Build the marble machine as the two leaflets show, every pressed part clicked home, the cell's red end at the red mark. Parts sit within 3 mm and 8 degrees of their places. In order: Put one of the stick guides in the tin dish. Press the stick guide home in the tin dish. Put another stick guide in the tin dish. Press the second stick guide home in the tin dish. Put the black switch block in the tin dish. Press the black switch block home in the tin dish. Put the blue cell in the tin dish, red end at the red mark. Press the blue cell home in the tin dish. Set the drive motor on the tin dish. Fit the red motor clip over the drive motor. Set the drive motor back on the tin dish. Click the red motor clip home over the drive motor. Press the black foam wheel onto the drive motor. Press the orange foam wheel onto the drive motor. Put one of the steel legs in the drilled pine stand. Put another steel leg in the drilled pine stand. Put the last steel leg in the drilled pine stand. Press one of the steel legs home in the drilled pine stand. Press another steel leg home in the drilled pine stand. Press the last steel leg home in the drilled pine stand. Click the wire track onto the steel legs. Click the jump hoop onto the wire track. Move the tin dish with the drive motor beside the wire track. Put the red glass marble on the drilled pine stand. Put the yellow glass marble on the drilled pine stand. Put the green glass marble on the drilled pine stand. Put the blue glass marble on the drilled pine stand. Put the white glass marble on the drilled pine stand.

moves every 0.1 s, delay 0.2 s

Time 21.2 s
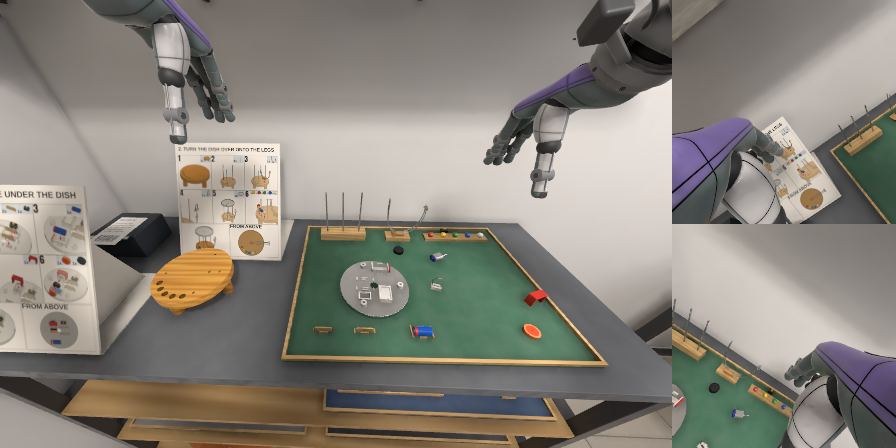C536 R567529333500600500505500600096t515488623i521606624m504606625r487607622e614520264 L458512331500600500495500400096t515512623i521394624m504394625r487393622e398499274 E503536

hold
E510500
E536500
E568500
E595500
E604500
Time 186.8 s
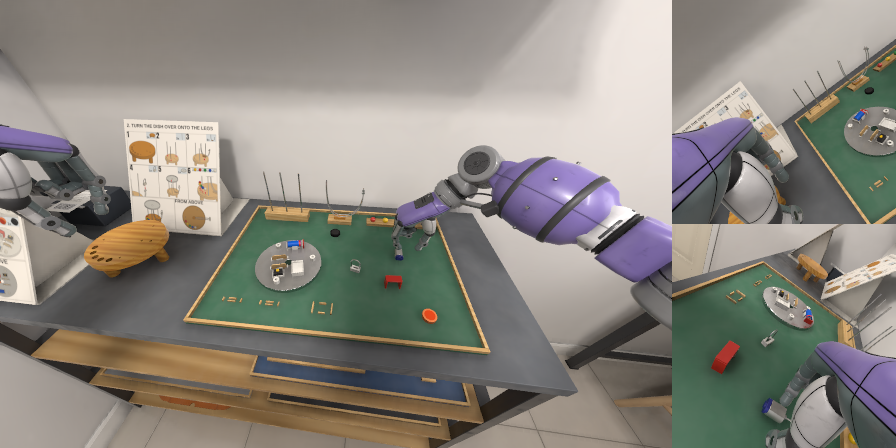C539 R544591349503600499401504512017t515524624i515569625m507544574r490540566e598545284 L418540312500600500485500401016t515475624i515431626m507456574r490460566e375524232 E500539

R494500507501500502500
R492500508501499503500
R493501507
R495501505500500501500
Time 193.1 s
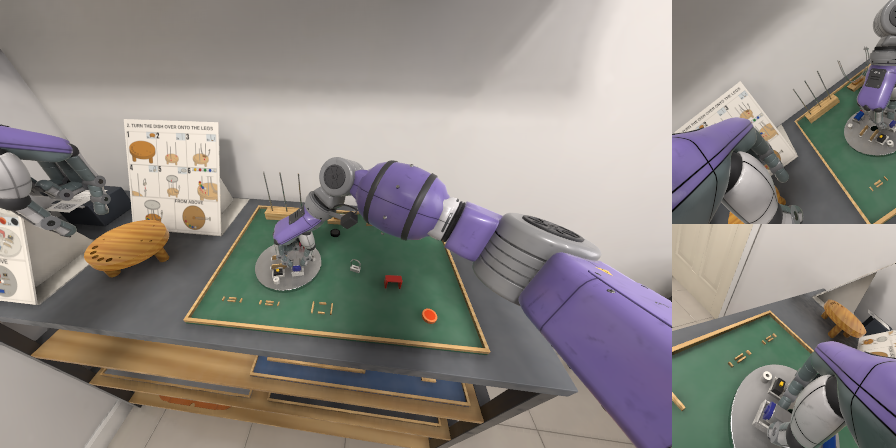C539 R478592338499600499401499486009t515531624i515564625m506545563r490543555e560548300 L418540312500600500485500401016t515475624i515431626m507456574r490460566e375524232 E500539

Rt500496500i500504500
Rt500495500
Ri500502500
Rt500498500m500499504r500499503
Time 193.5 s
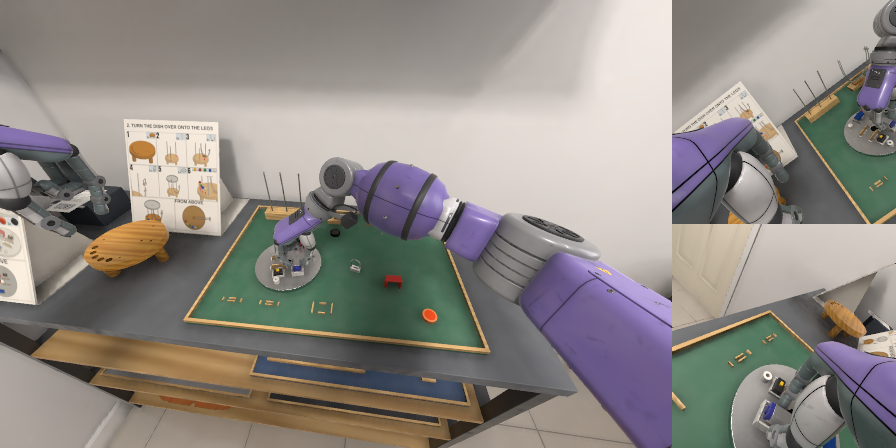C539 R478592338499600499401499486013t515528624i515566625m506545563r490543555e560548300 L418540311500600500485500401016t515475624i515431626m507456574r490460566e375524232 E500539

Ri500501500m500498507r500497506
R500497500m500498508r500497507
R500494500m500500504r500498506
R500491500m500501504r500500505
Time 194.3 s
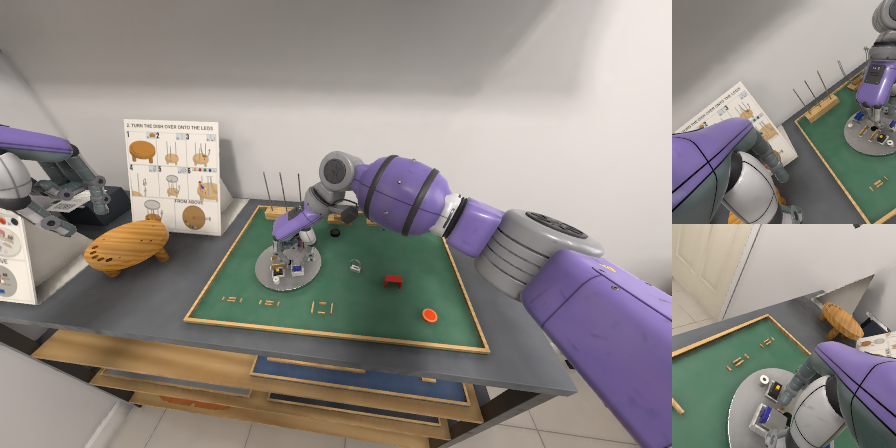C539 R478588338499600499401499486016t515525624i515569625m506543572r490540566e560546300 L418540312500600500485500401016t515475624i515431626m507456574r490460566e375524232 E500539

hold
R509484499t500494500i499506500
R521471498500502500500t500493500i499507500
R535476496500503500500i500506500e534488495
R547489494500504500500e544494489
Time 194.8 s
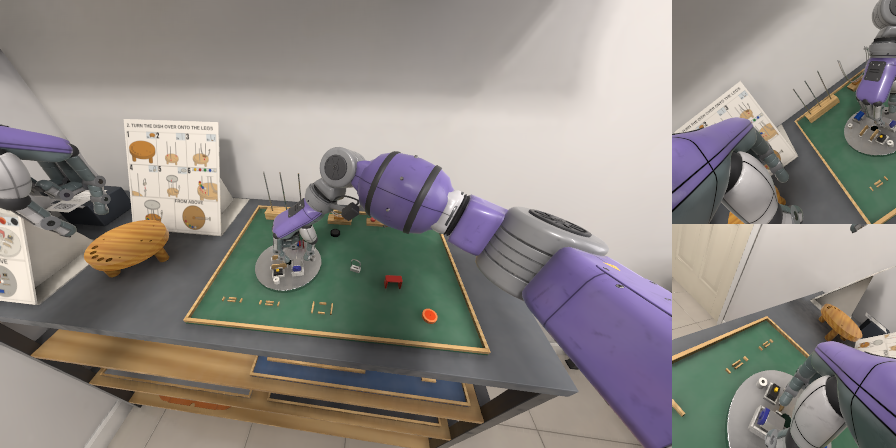C539 R483582337499600500401499487023t515521624i515573626m506543574r490540566e565544300 L418540312500600500485500401016t515475624i515431626m507456574r490460566e375524232 E500539

R557498493500505499500e551500481
R564500492499506499500e554501474
R568505491499507500500e553502469
R567511491500507500500e550503465
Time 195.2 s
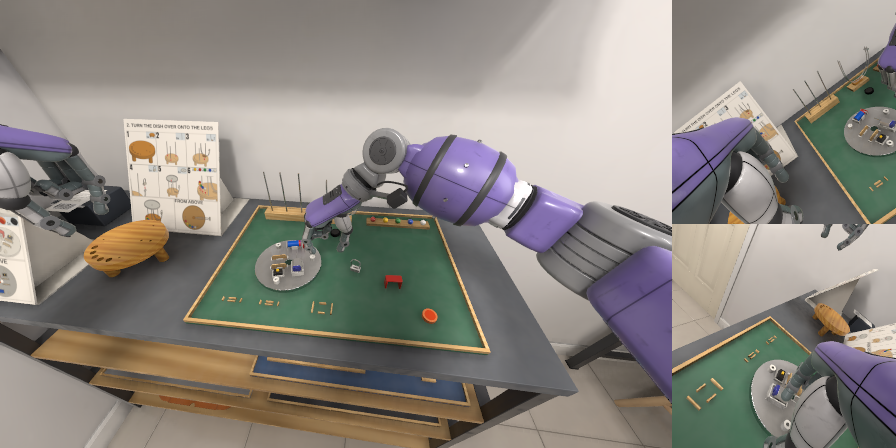C539 R506579334500600500400500495027t515518624i515576626m506543574r490540566e586542292 L418540311500600500485500401016t515475624i515431626m507456574r490460566e375524232 E500539

R556521493500505500500
R538526495499503499500
R521519498499502499500
R507507500
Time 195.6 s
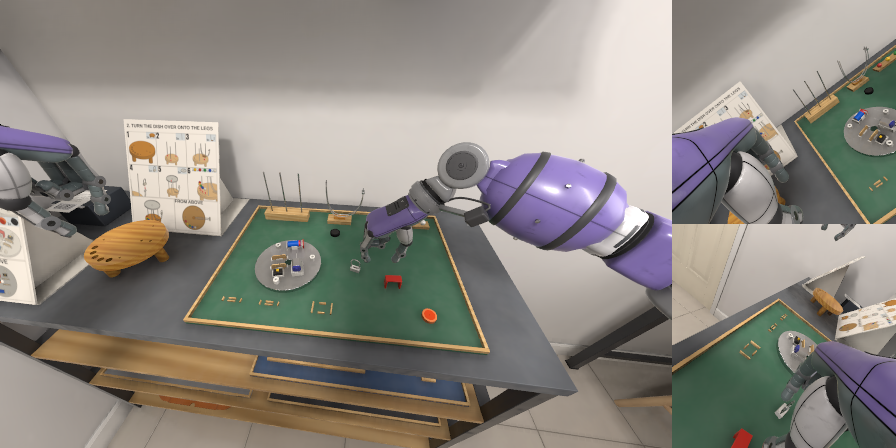C539 R529586332499600501400499503027t515518624i515576626m506543574r490540566e603545279 L418540311500600500485500401016t515475624i515431626m507456574r490460566e374524232 E500539

hold
hold
R499502499
R499505497
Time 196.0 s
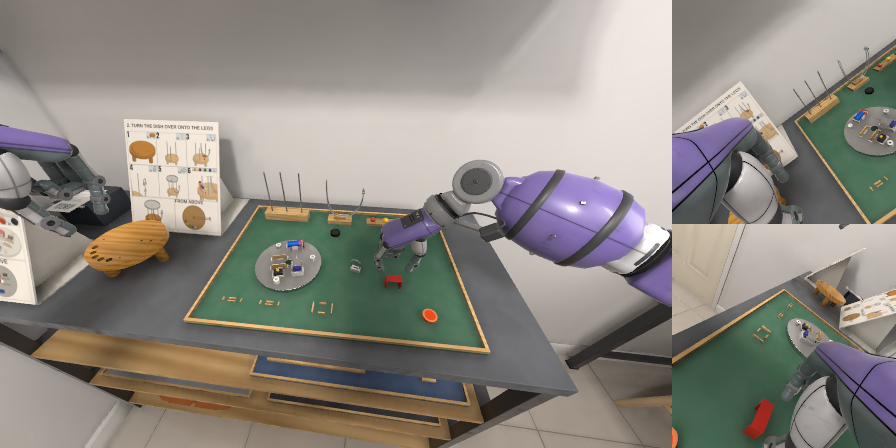C539 R532589331500600500400500504027t515518624i515576626m506543574r490540566e604546278 L418540311500600500485500401016t515475624i515431626m507456574r490460566e375524232 E500539

R500509494
R500511493
R500510494
R499507496
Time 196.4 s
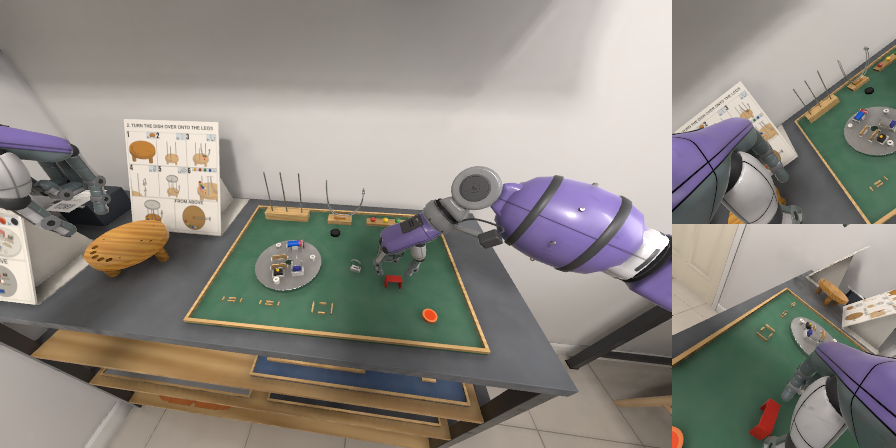C539 R532593329500600500400500504027t515518624i515576626m506543574r490540566e605547276 L418540312500600500485500401016t515475624i515431626m507456574r490460566e375524232 E500539

hold
R500501499
Rt500503500i500497500
Rt500505500i500495500
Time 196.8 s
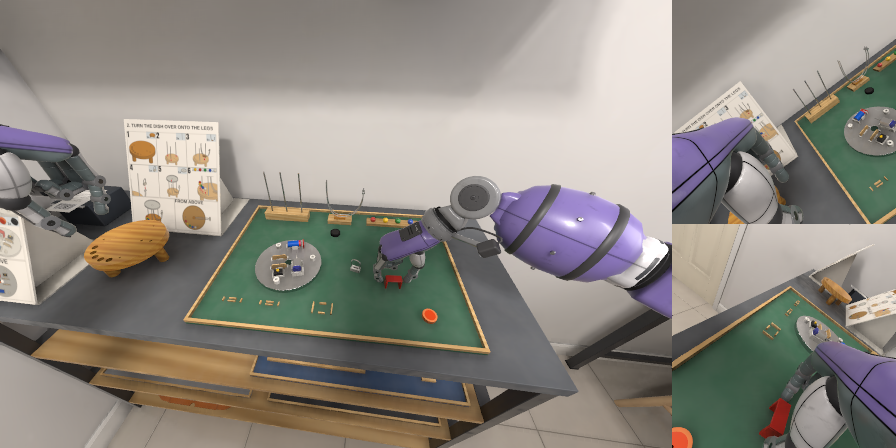C539 R532594328500600500400500504027t515518624i515576626m506543574r490540566e605548276 L418540311500600500485500401016t515475624i515431626m507456574r490460566e375524232 E500539

Ri500495500
Rt500504500i500495500
Rt500503501i499495500
Rt500503501i500495500
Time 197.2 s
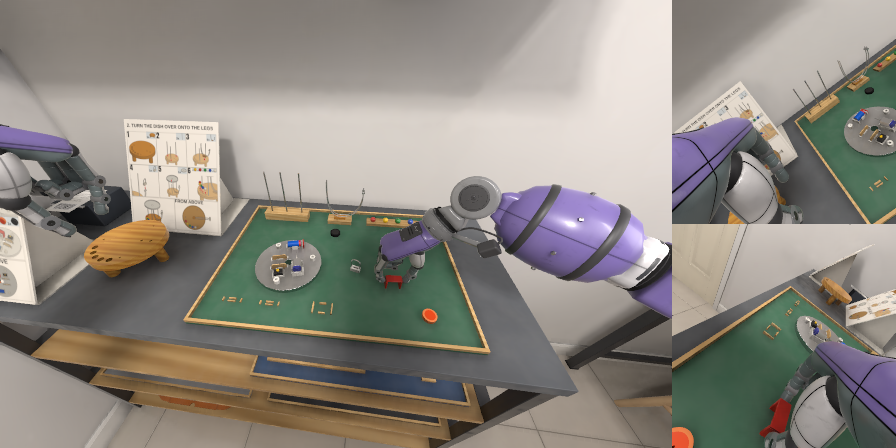C539 R532594328500600500400500504019t515523624i515571626m506543574r490540566e605548276 L418540311500600500485500401016t515475624i515431626m507456574r490460566e375524232 E500539

Rt500503499i500495499
Rt501512496i502487496m500500498r500500498
Rt502520493i503479493m500500497r500500497
Rt502522493i503479493m500500497
R500499500t502523494m500500497r500500497
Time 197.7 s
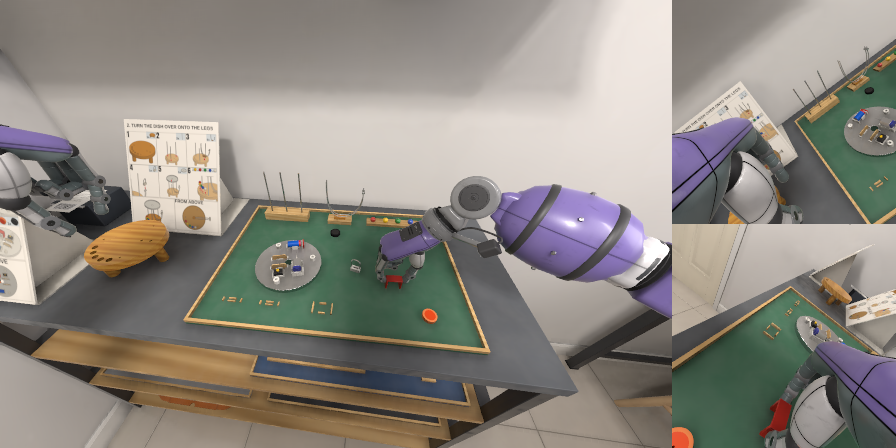C539 R532594328500600500400500504017t515524624i515568625m506543573r490540565e605548276 L418540311500600500485500401016t515475624i515431626m507456574r490460566e375524232 E500539

R500494500i503479493m500500497r500500497
R500490500m500500497
R500492500m500500497r500500497
hold
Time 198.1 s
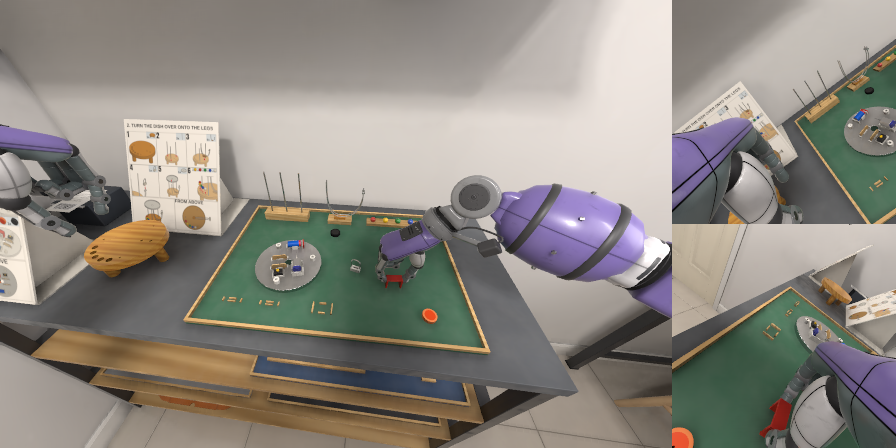C539 R532592328500600500400500504016t515525624i515568625m506543568r490540561e605547276 L418540311500600500485500401016t515475624i515431626m507456574r490460566e375524232 E500539

Rm500500497r500501497
hold
R499497500
R492484502m500501498r500501499
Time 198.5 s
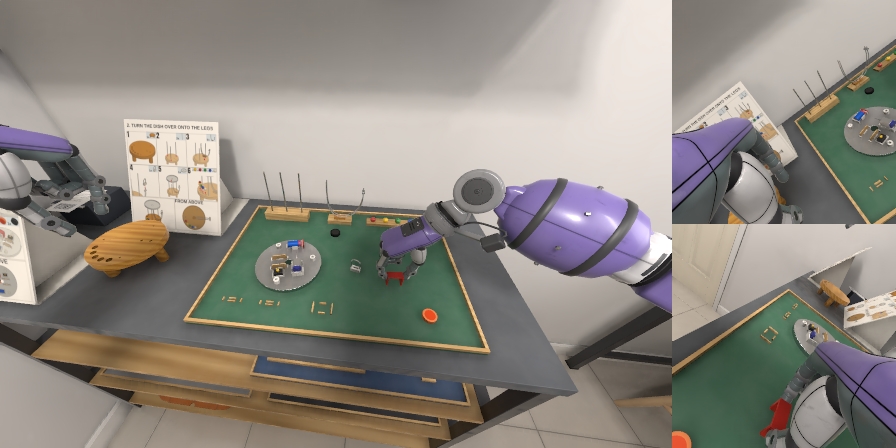C539 R532591328500600500400500504016t515525624i515568625m506543565r490541558e605547276 L418540311500600500485500401016t515475624i515431626m507456574r490460566e375524232 E500539

R481471503500498500500
R466472506500496500500e479488524
R452481508500495500500m500501499r500501499
R439490511500494500500
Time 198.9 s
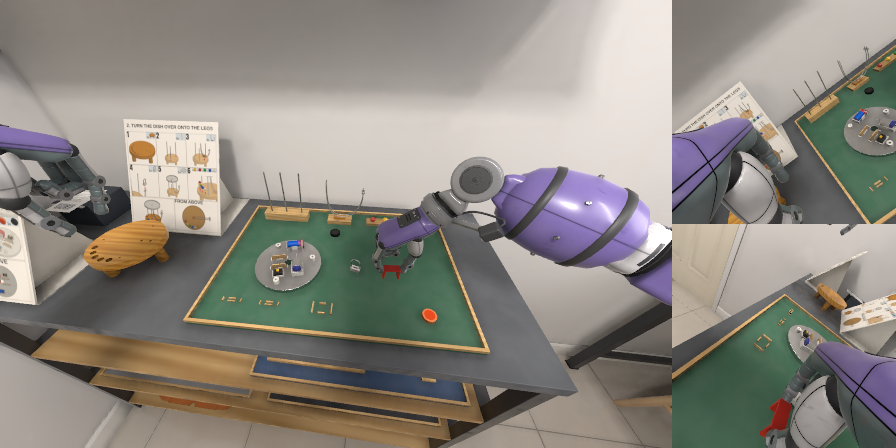C539 R524582329500600500400500501016t515525624i515568625m506544563r490542556e600543282 L418540311500600500485500401016t515475624i515431626m507456574r490460566e375524232 E500539

R433498512500493500500
R429507512501492500500e439500530
R431512511501493500500
R445513508501494500500
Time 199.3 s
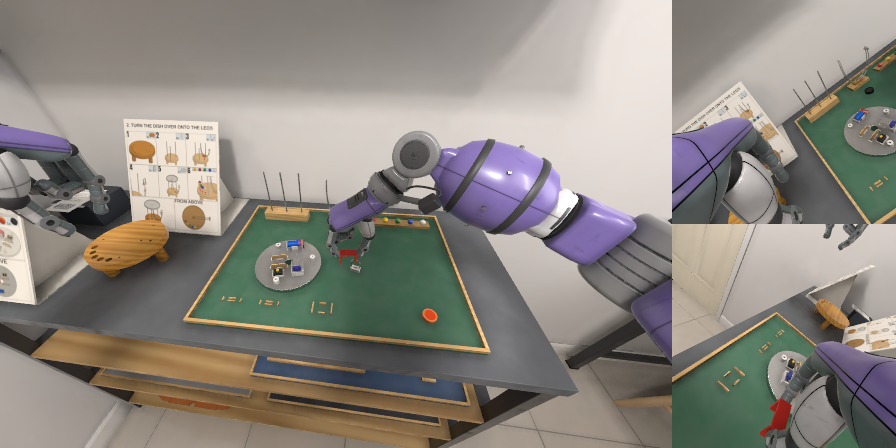C539 R500579334500600499400500492017t515525624i515568625m506545562r490543556e577543296 L418540311500600500485500401016t515475624i515431626m507456574r490460566e375524232 E500539

R465512506501496500500
R483507503
R495503501
hold
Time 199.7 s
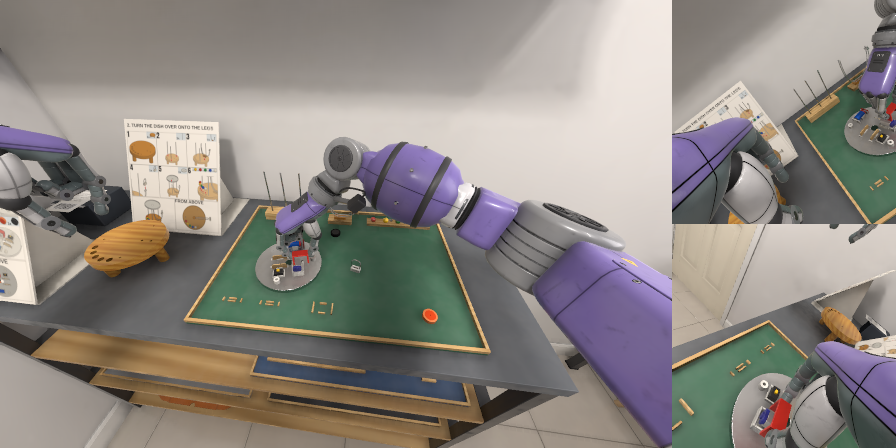C539 R478585337501600500401501484017t515525624i515568625m506545562r490543556e560544301 L418540312500600500485500401016t515475624i515431626m507456574r490460566e375524232 E500539

hold
R502502501500500503500t502525492i504476492
R503504501500500506500t502527491i504474491
R504506501499501507500
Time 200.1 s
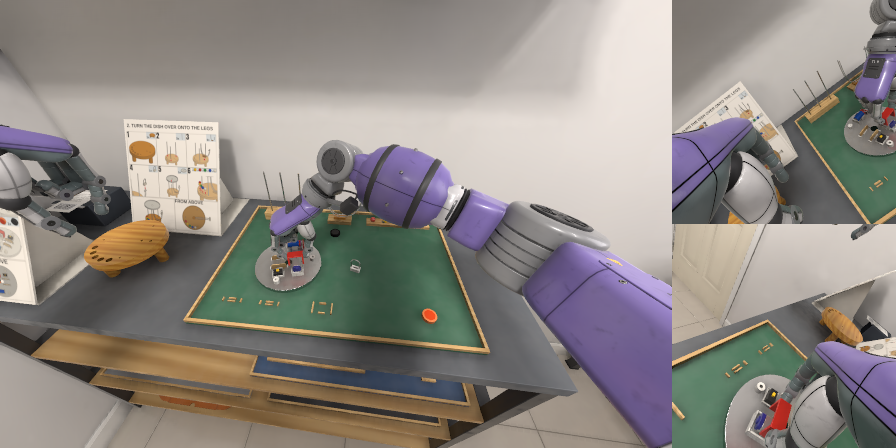C539 R479585337499600500401499484017t515525624i516568625m506545562r490543556e561545300 L418540312500600500485500401016t515475624i515431626m507456574r490460566e375524232 E500539

R503506500499501506500t503527491
R502506500499500504500
R500505500
R499504500
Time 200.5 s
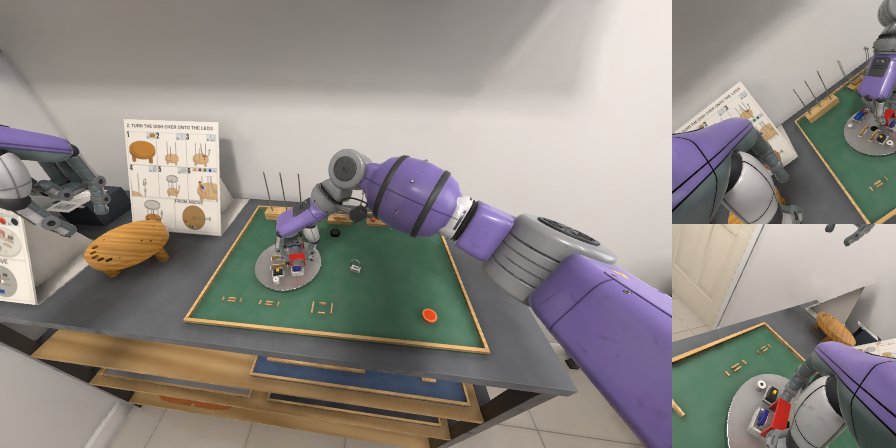C539 R479587337491600499402491485016t514525624i517568625m506545562r490543556e564549299 L418540312500600500485500401016t515475624i515431626m507456574r490460566e375524232 E500539

hold
R500501500
R499500500
hold
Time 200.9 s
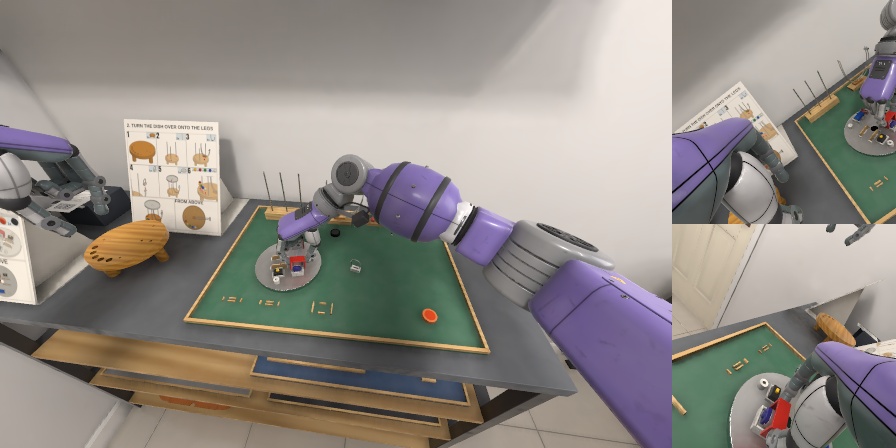C539 R479589337490600499402490485016t514525624i516568625m506545562r490543556e564550298 L418540312500600500485500401016t515475624i515431626m507456574r490460566e375524232 E500539

R498500500500500499500
R498500500501500498500
R498501500501500497500
R499501500501500496500t505527491
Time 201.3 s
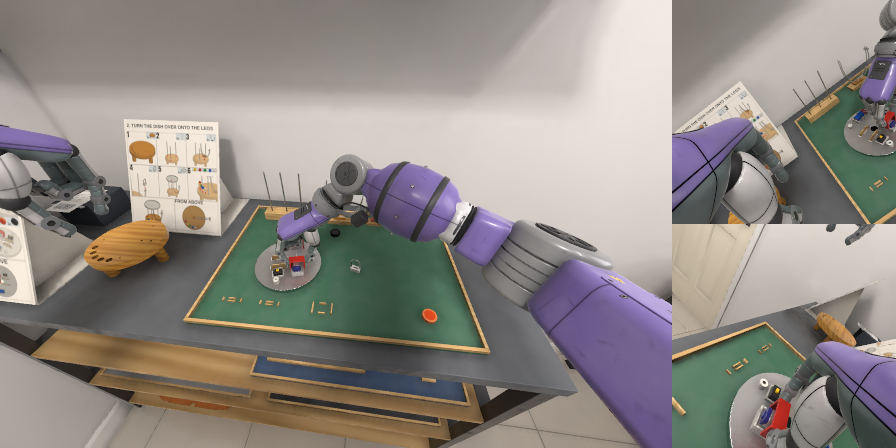C539 R479589337492600499402492485016t514525624i516568625m506545562r490543556e563549299 L418540312500600500485500401016t515475624i515431626m507456574r490460566e375524232 E500539

R499501500500500495500
R498502500500500495500
R498503500501500496500
R499503500
